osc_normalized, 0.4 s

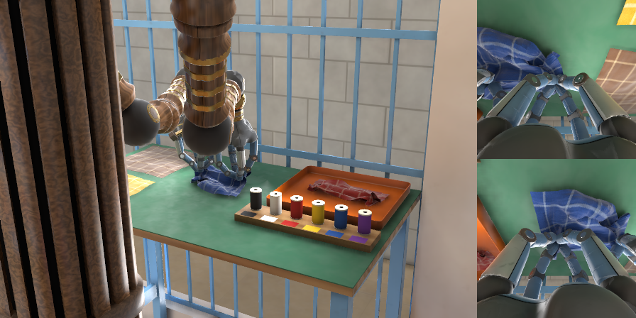R 678 79 23, 10 0 -100, 70 72 7, 12, tips 0 -13 176, 12 0 174, 1 18 174, -9 3 176. L 681 227 23, 10 0 -100, -71 70 -7, 5, tips 0 9 178, 9 -1 178, 1 -16 173, -11 -4 179. Base. Camera -643 -751 618, 80 50 -33, 52 -85 -2

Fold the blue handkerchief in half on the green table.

[0.109, 0.001, -0.091, 0.005, 0.122, 0.002, 1.00, 0.000, 0.000, 0.000, 0.000, 0.000, 0.000, 0.000, 0.000, 0.000, 0.000, 0.000, 0.000, 0.106, -0.003, -0.096, 0.002, 0.110, -0.003, 1.00, 0.000, 0.000, 0.000, 0.000, 0.000, 0.000, 0.000, 0.000, 0.000, 0.000, 0.000, 0.000, 0.000, 0.000, 0.000]
